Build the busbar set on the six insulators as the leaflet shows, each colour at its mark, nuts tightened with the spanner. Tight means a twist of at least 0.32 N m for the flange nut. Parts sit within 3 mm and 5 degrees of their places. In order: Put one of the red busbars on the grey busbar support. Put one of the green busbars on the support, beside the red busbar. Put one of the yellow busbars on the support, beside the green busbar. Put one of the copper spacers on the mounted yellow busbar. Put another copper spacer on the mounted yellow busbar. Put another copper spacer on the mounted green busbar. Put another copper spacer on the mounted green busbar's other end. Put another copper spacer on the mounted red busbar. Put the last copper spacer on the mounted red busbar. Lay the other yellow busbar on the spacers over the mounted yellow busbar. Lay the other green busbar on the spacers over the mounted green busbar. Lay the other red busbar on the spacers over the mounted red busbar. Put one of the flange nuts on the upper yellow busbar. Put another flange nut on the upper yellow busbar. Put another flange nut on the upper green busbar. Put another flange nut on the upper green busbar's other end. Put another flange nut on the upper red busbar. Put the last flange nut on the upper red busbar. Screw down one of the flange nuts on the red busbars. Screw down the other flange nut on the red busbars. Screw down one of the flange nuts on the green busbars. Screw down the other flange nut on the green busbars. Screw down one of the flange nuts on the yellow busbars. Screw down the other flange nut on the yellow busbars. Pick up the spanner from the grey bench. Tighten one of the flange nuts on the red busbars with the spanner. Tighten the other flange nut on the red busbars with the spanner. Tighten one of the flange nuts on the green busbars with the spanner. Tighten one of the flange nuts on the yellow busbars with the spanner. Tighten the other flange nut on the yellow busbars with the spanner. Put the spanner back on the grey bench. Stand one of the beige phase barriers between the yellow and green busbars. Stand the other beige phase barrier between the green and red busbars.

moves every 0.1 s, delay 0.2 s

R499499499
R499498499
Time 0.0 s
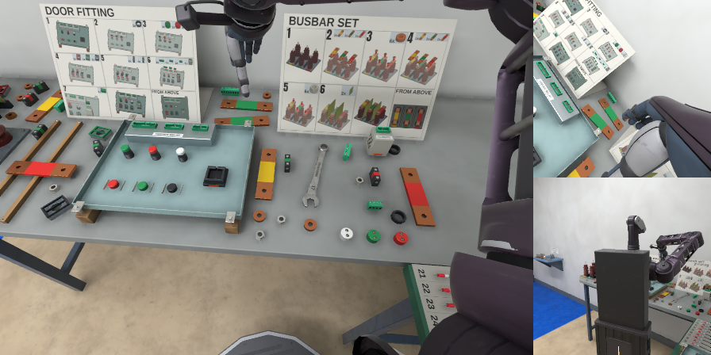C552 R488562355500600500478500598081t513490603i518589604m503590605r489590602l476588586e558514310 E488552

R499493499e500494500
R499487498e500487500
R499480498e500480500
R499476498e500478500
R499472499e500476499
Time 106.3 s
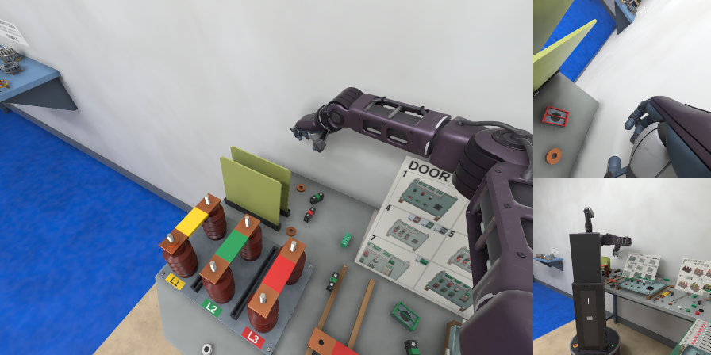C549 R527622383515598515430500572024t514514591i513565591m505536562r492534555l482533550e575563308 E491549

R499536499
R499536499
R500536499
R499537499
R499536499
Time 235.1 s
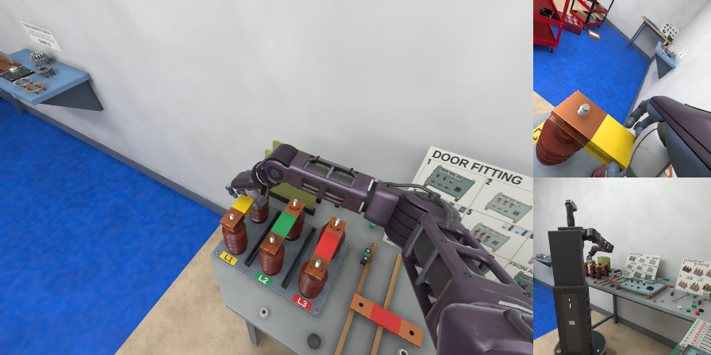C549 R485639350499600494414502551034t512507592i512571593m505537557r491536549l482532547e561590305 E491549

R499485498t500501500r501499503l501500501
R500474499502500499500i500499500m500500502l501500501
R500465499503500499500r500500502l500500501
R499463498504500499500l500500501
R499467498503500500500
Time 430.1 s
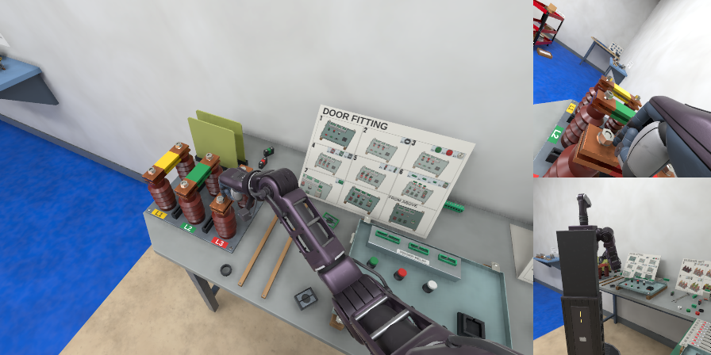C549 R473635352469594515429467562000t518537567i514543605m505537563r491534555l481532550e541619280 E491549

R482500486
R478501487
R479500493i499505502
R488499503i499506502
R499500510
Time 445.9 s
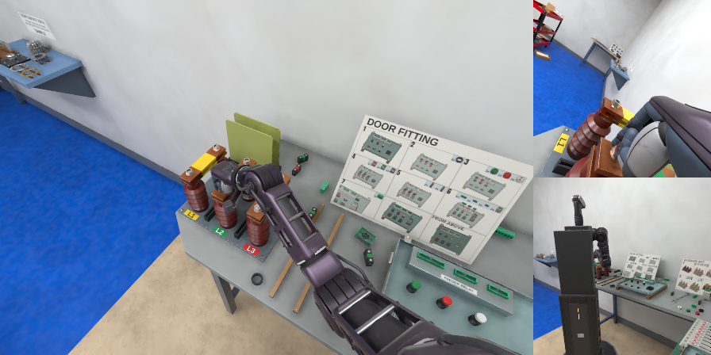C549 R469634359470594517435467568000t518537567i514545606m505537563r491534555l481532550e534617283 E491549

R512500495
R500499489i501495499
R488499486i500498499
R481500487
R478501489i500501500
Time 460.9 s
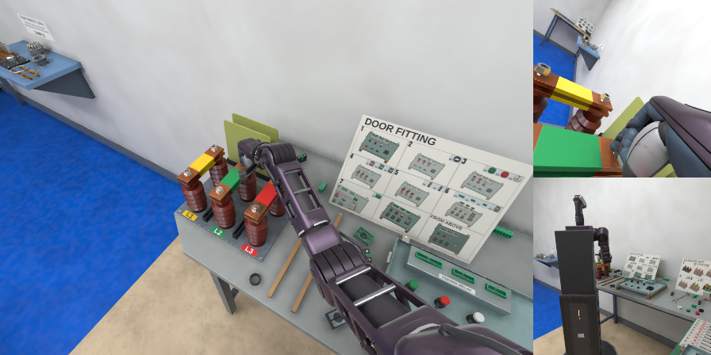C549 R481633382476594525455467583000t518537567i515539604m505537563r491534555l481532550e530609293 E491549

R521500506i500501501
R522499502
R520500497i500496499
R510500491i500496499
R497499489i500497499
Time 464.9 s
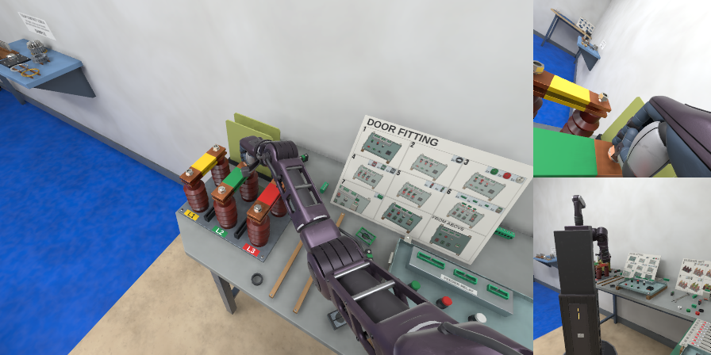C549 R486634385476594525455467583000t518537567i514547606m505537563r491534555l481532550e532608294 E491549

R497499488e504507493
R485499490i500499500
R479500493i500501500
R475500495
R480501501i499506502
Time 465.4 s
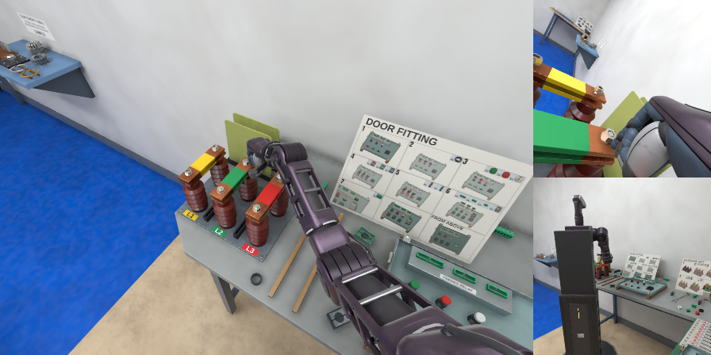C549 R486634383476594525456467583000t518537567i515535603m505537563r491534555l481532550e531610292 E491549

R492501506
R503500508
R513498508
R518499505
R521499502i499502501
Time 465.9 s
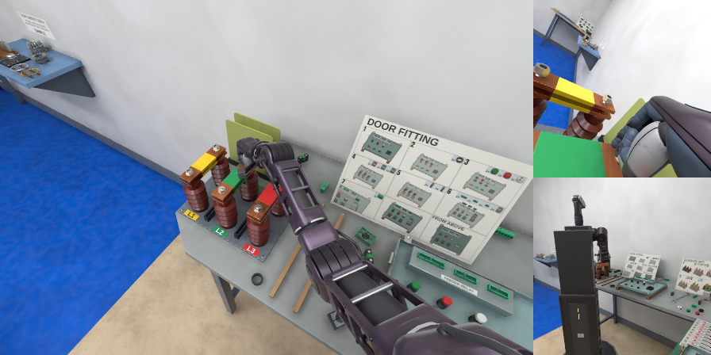C549 R482634384476594524455467583000t518537567i514541604m505537563r491534555l481532550e530608294 E491549

R521499498
R510499492
R498500489i501492498
R485500490i501496499
R478500492
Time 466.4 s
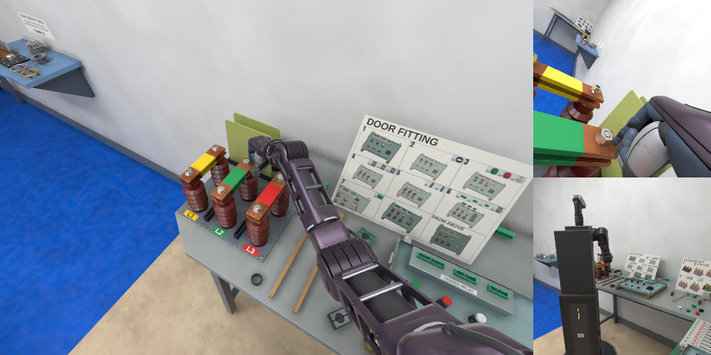C549 R489634384476594525455467583000t518537567i514543606m505537563r491534555l481532550e533610292 E491549

R474500494
R476500500i499503501
R490500507i499504501
R503500509i500502501
R515499508i500502501
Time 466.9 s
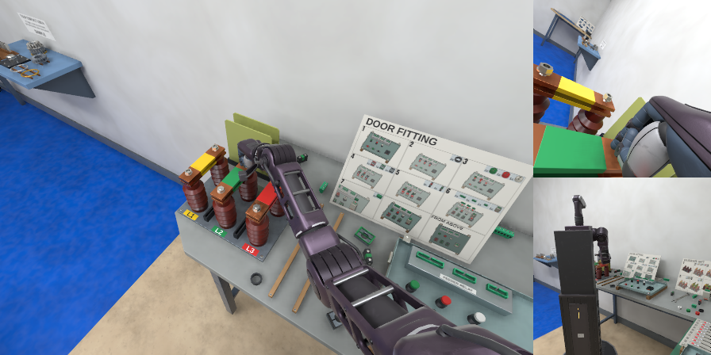C549 R481634382476594524455467583000t518537567i515538604m505537563r491534555l481532550e529609293 E491549

R519499505
R520500501
R520500498i500496499e516503498
hold
R504499496i500494498
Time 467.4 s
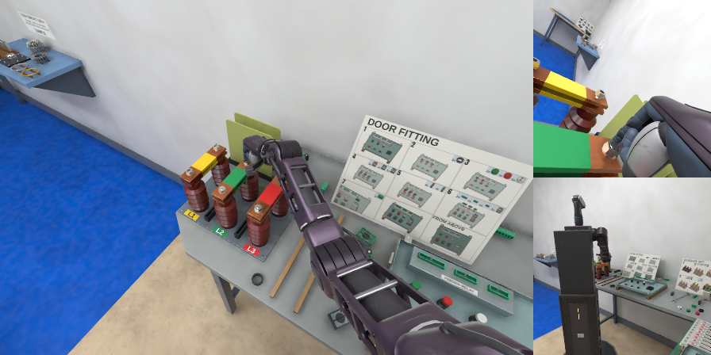C549 R488634385476594525455467583000t518537567i514547606m505537563r491534555l481532550e534608293 E491549

Ri500497499
hold
hold
hold
R500499499
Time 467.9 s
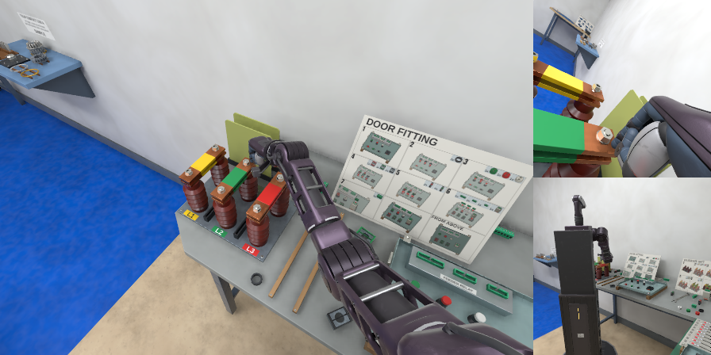C549 R489634385476594524455467583000t518537567i514540604m505537563r491534555l481532550e534609293 E491549

R500499499i500501500
hold
R500500499
hold
hold
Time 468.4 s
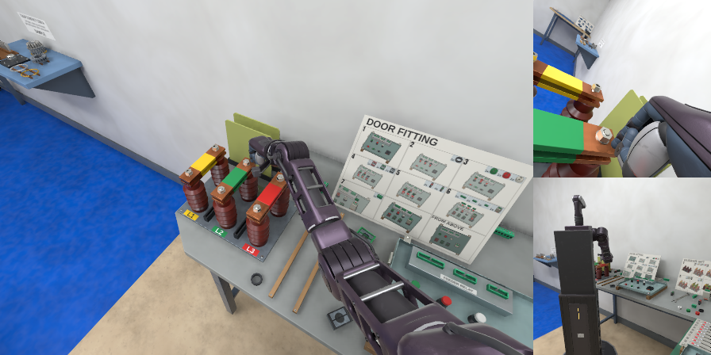C549 R490634385476594524455467583000t518537567i515540604m505537563r491534555l481532550e534609293 E491549

R499499499
R497499497
R495499493
R489500490
R483500490
R477500493i500503501
R474500496i499504502
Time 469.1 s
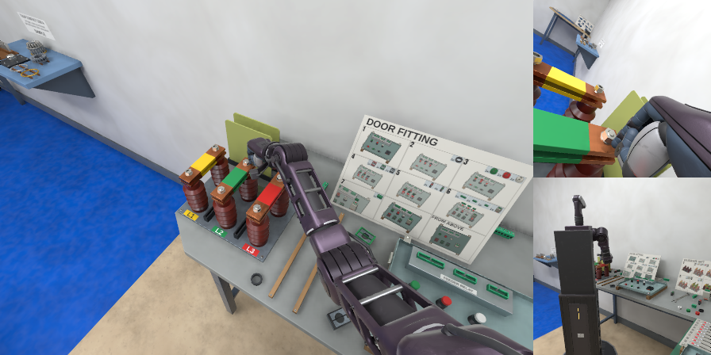C549 R487634383476594525456467583000t518537567i515538603m505537563r491534555l481532550e532610291 E491549

R483500503i499504502
R497501508
R509500509
R518499508
R520499504
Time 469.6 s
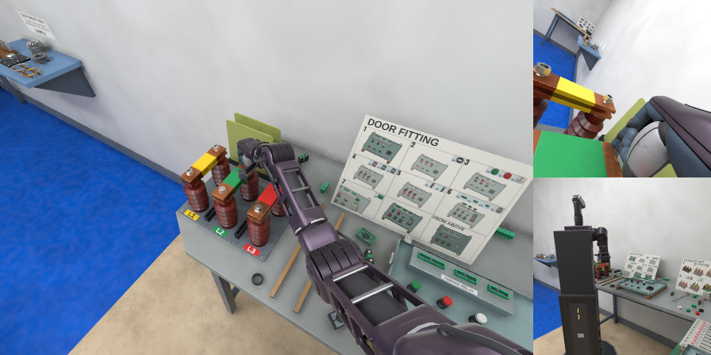C549 R482635384476594524455467583000t518537567i514541605m505537563r491534555l481532550e530608293 E491549

R522500500
R515500494i501493498
R504500489i501495498
R491499489i500498499
R481500491i500501500
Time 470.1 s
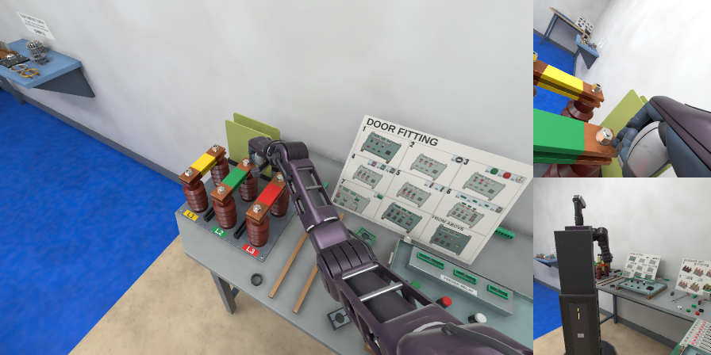C549 R489635384476594525455467583000t518537567i515539604m505537563r491534555l481532550e533609292 E491549

R478500495i500501501
R478500499i499503501
R486499504
R497500507i499504501
R509499508i500502501
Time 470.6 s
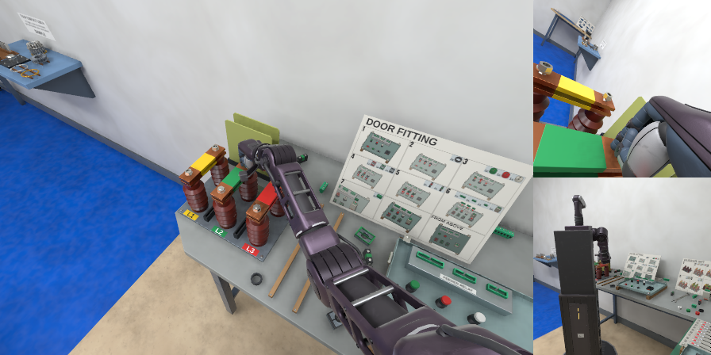C549 R481635382476594524455467583000t518537567i515538604m505537563r491534555l481532550e529609292 E491549

R517499507i500501500e513496506
R520499504
R522500500
R517500496i501490497
Ri501493498
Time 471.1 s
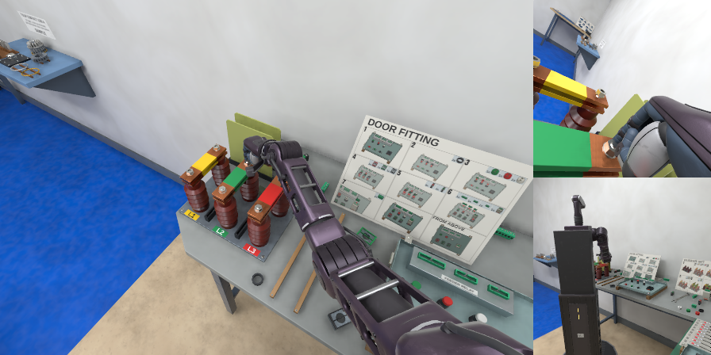C549 R488635385476594525455467583000t518537567i514546606m505537563r491534555l481532550e534608294 E491549

R501499498i500498500
hold
Ri500501501
hold
hold
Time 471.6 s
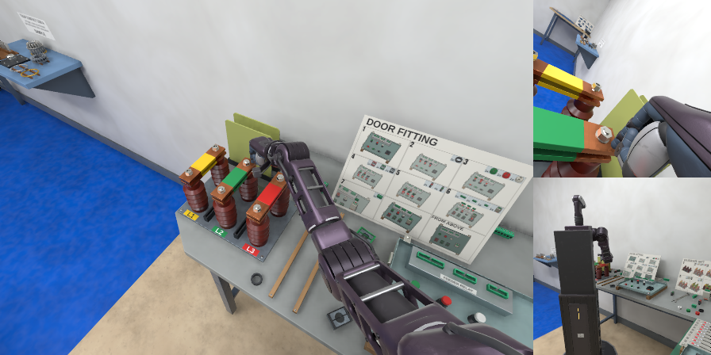C549 R490635385476594524455467583000t518537567i515540604m505537563r491534555l481532550e535609293 E491549

R499487499
R499475499
R499470499
R499476498
R499485499
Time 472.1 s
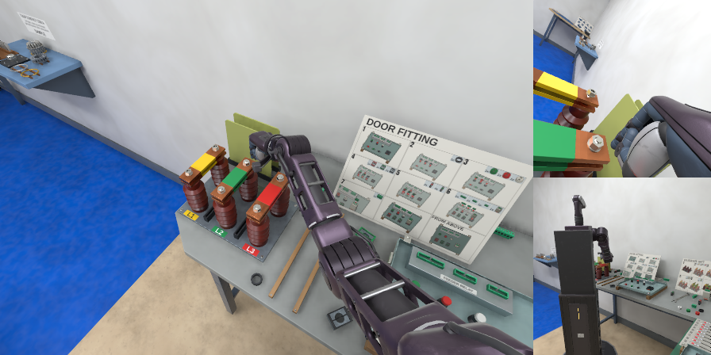C549 R490627385476594525455467583000t518537567i515539604m505537563r491534555l481532550e535608294 E491549

R499493499
hold
hold
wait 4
R498500498
hold
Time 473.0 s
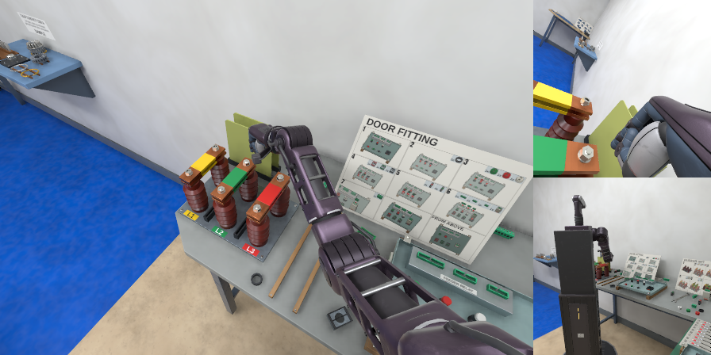C549 R490624385476594524455467583000t518537567i515539604m505537563r491534555l481532550e534607295 E491549

hold
R499499499
hold
B504501505
B515506519
B529512537
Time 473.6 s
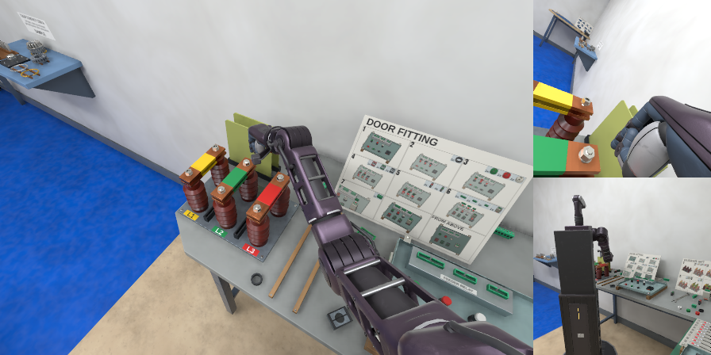C549 R490624385476594525455467583000t518537567i515539604m505537563r491534555l481532550e534607295 E491549

B539517550
B541517553
B535514544
B521509527
hold
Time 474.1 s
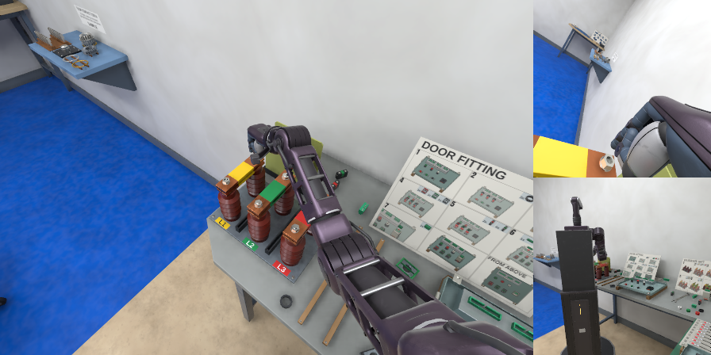C549 R490625384476594524455468583000t518537567i515539604m505537563r491534555l481532550e537607291 E491549

hold
hold
hold
hold
hold
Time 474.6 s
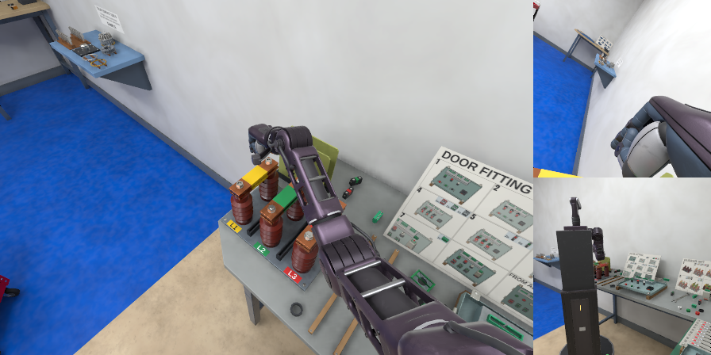C549 R489624385476594525455467583000t518537567i515539604m505537563r491534555l481532550e534607296 E491549

hold
hold
hold
hold
hold
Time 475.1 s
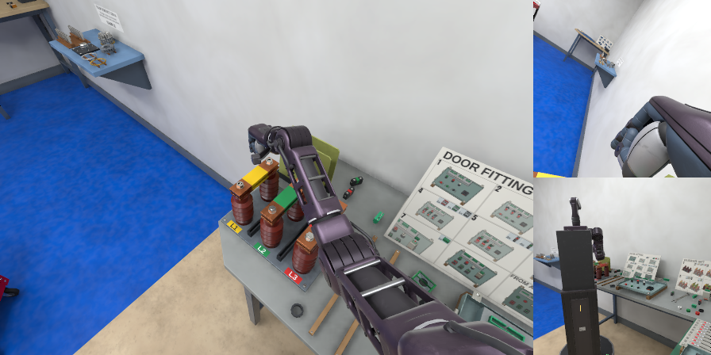C549 R490624385476594525455467583000t518537567i515539604m505537563r491534555l481532550e534607295 E491549

hold
hold
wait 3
R510502499500498500500
R523505500500497500500
R535509501500495500500
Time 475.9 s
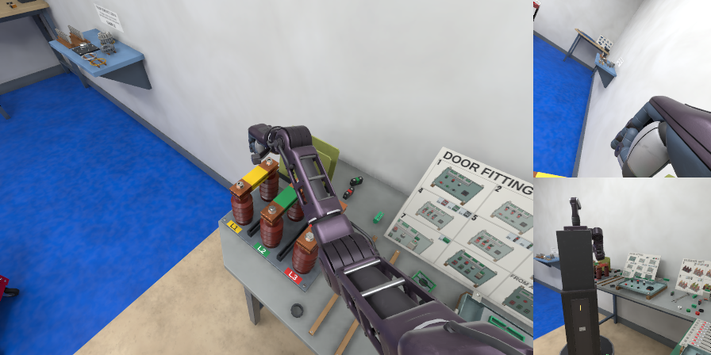C549 R491624385476594524455467583000t518537567i515539604m505537563r491534555l481532550e535607295 E491549

R537510501500495500500
R530511501500496500500
R518512500500497500500
R508514500
R503514499
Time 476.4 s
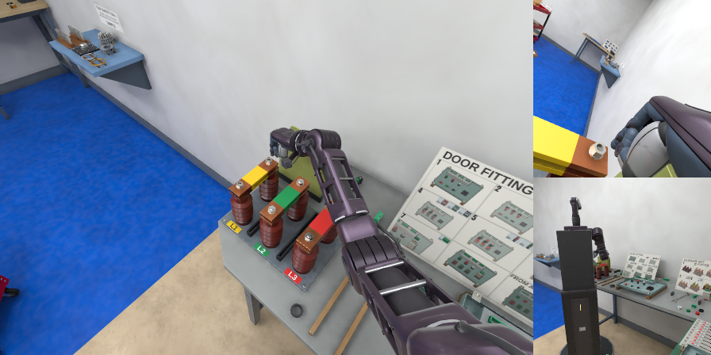C549 R505629386474594522449467579000t518537567i515539604m505537563r491534555l481532550e545607295 E491549

R500509499
R499503499
hold
hold
R496499493
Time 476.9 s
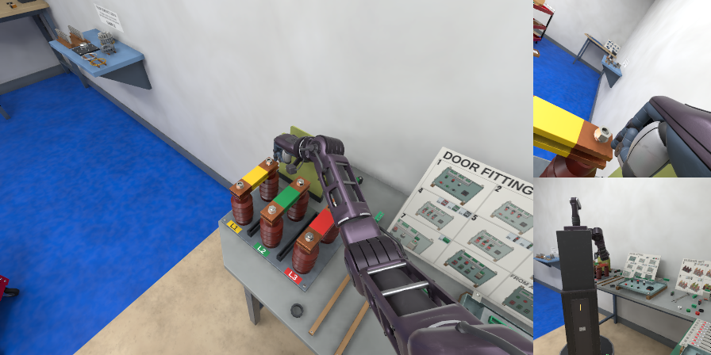C549 R507634386474594522449467579000t518537567i515539604m505537563r491534555l481532550e545608294 E491549

R492499488
R485499486
R480499489
R476499494i500502501
R479499500i499505502
R490500506
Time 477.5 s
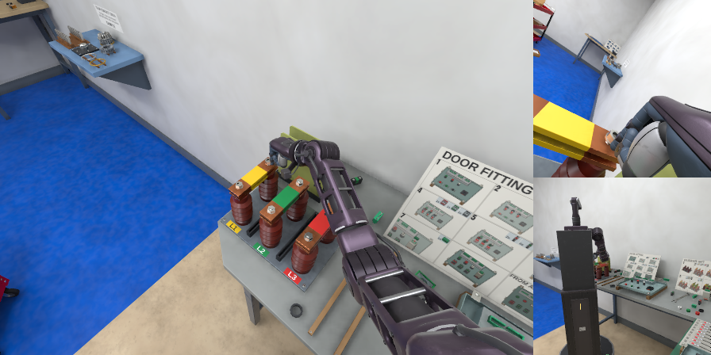C549 R501633382474594522449467579000t518537568i515536603m505537563r491534555l481532550e542611291 E491549

R502500508i500501500
R513499509
R518499507
R521499504
R523500500
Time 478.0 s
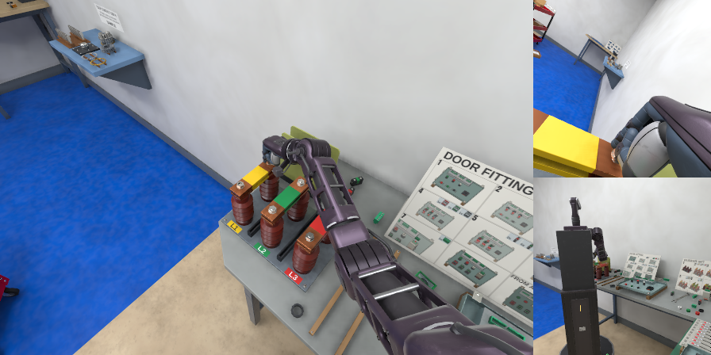C549 R500633385473594522448467579000t518537567i515541605m505537563r491534555l481532550e542608294 E491549

R515501493
R501500487i500494498
R487499488
R478500491
R478500496i500501500
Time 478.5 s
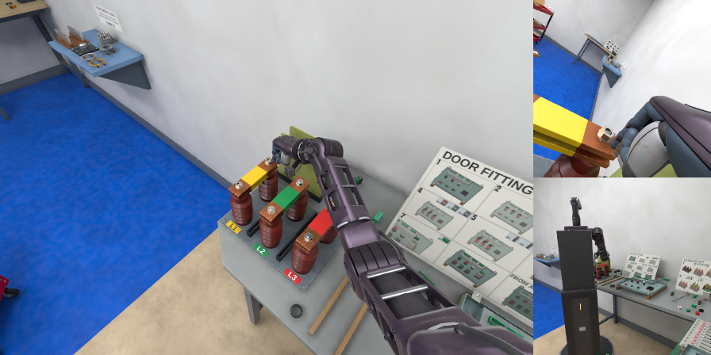C549 R504634383474594522449467579000t518537568i515538604m505537563r491534555l481532550e544610292 E491549

R483500500
R492500505
R502499508i500501500
R512499509
R518499507
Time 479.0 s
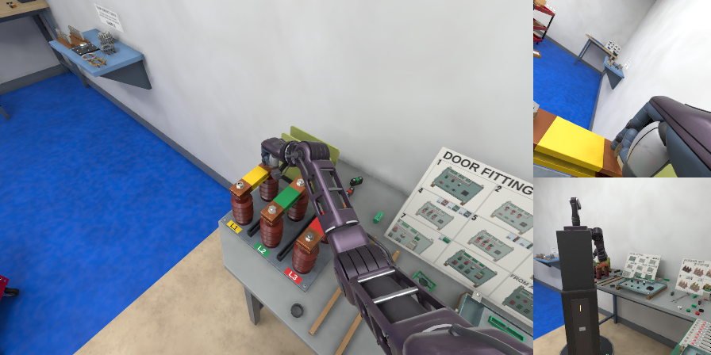C549 R498634383474594522449467579000t518536568i515537603m505537563r491534555l481532550e541609293 E491549

R522499504
R524499502501501499500i499501500
R520500497i499499500
R508501489
R490499486i500496499
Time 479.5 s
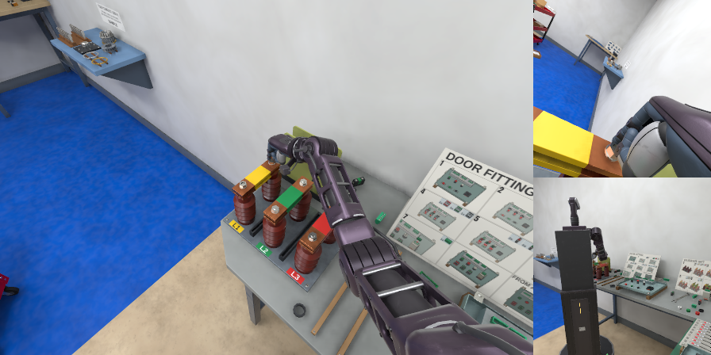C549 R506633385474594523449467579000t518537567i514546606m505537563r491534555l481532550e546608293 E491549

R478499489i500499500
R476500495
R480501500i499503501e493498503
R492500506
R503500508i500502501
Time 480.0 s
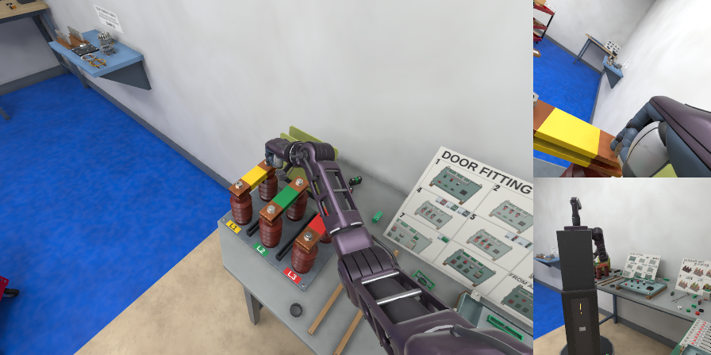C549 R499634382474594523448467579000t518537567i515539604m505537563r491534555l481532550e542610292 E491549

R512499509
R517499507i500501500
R521499504
R521499500
R510500493i501490497
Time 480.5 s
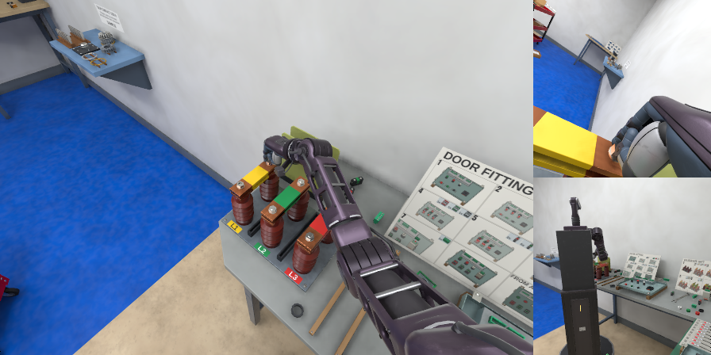C549 R502634385474594523448467579000t518537567i514547607m505537563r491534555l481532550e545608294 E491549

R498499488i501494498
R486499488i500499500
R479500491
R478500496i500502501
R481501500i499504502
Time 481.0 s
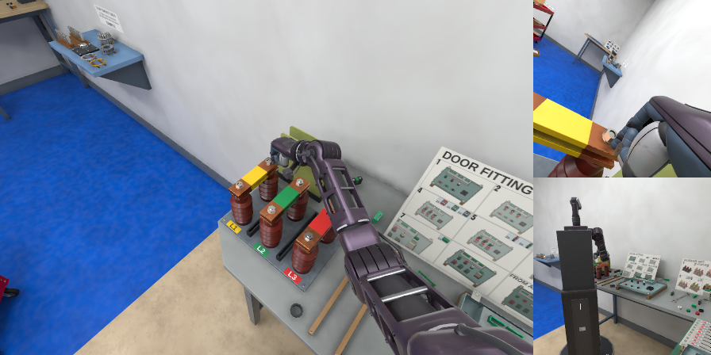C549 R502634382474594523449467579000t518537567i515535603m505537563r491534555l481532550e544610292 E491549

R492500505i499504502
R502499508
R512498509i500501500
R517499507i500499500
R522499504
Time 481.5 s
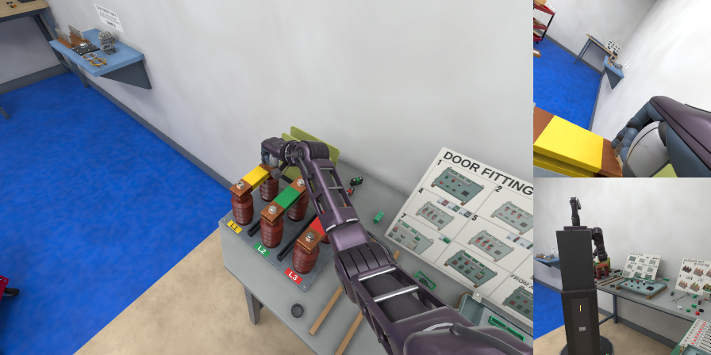C549 R499634384474594522448467579000t518537567i515540604m505537563r491534555l481532550e542609294 E491549

R522500500
R512500493
R499499488
R486499488i500499500
R479500491
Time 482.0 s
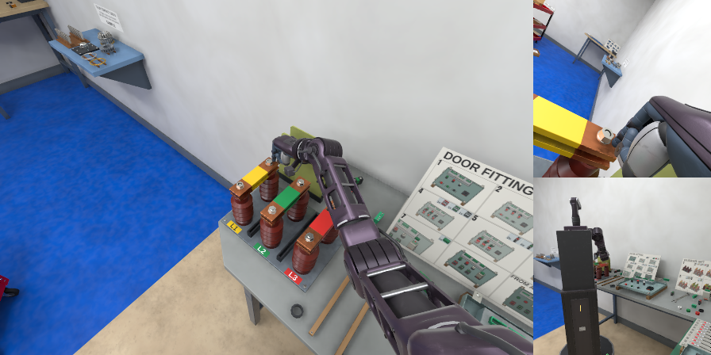C549 R505634384474594523449467579000t518537567i514540605m505537563r491534555l481532550e545609292 E491549

R476500495
R480500499i500503501
R490500505
R501500508i500502501
R512499510i499501501
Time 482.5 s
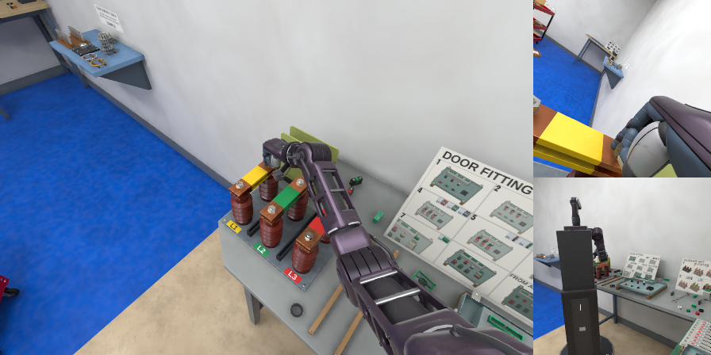C549 R498634382474594523448467579000t518537568i515538604m505537563r491534555l481532550e541610292 E491549

R518499508
R522500504i499501500
R521500499i501495499
R511500492i501492498
R498498489
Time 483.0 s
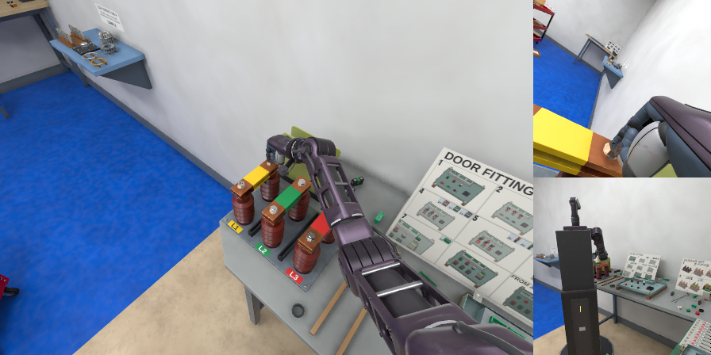C549 R505634386474594523448467579000t518537567i513547606m505537563r491534555l481532550e546608293 E491549

R486499489i500499500
R479500491
R478500495
R481501500i499503501
R491500506i500502501
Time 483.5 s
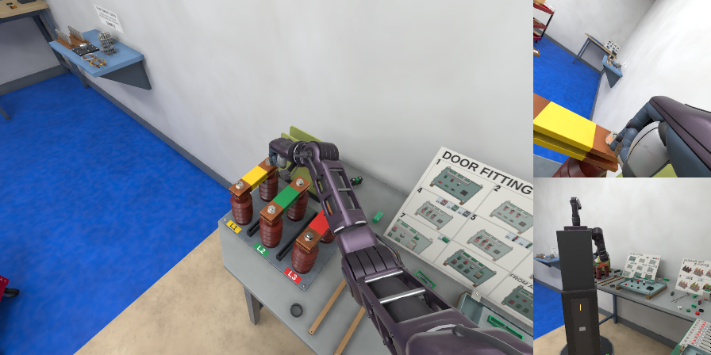C549 R501634382474594523449467579000t518537568i515536603m505537563r491534555l481532550e542611291 E491549

R501500508
R512499509
R518499507i500501500
R521499504
R521499501i500497499
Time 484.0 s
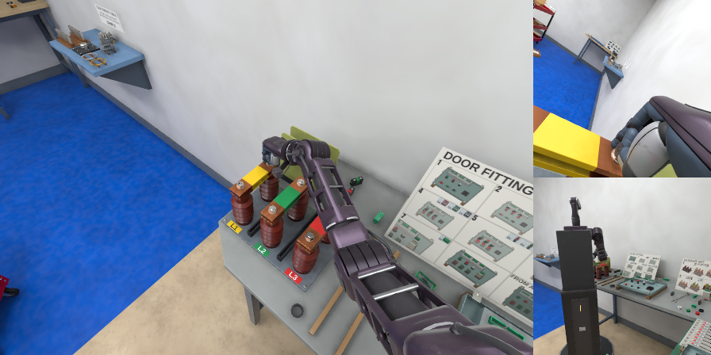C549 R500635385474594522448467579000t518537567i515542605m505537563r491534555l481532550e542608294 E491549

R514500497i501491497
R505499496i501491497
Ri500497499
Ri499501501
hold
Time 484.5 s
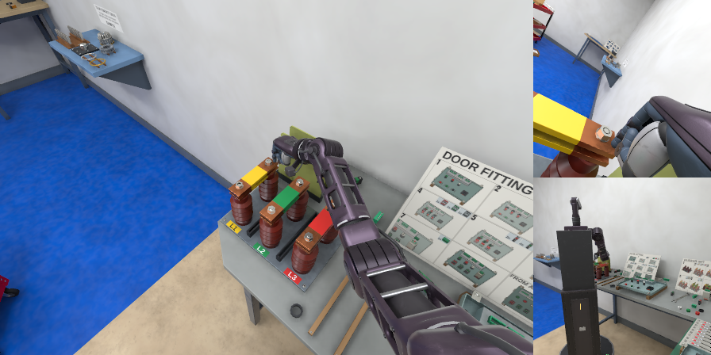C549 R506634385474594523449467579000t518537567i515538604m505537563r491534555l481532550e545608294 E491549

hold
hold
R500499499
hold
hold
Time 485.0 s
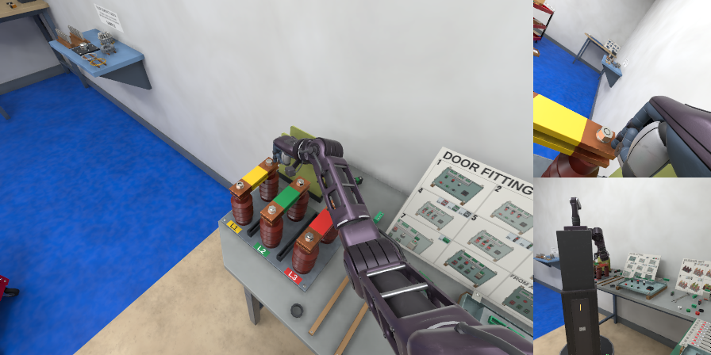C549 R506634385474594523448467579000t518537567i515539604m505537563r491534555l481532550e545608294 E491549

R497499495
R493499491
R486499489
R480499490e495505495
R475499493
R477500498i499506502
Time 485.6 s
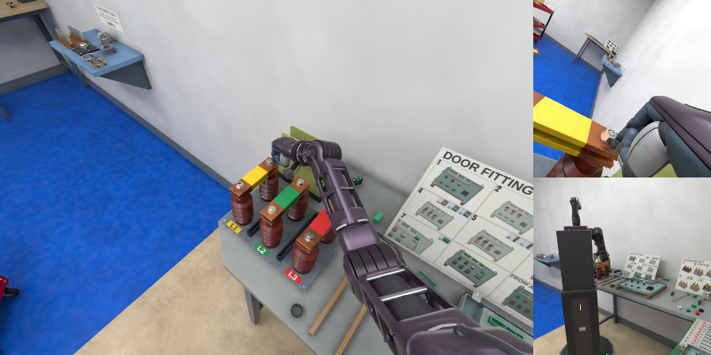C549 R504634383475594523449467579000t518537567i515536603m505537563r491534555l481532550e544610291 E491549

R489500506
R502501510i500502501
R513499510
R518499506
R520499503
